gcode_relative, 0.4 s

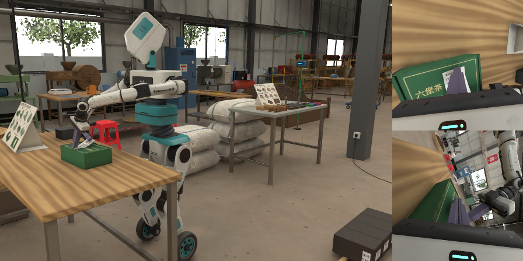R 499 -32 114, 25 96 -15, 50 0 87, 0. L 590 -35 100, 3 -43 -90, -1 -90 43, 0. Base. Camera 1410 1633 556, -72 -67 -21, -68 73 0

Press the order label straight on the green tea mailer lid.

T1 G91 G1 X-2.7 Y-0.3 Z0.6 A0.0 B0.0 C0.0 S14.3
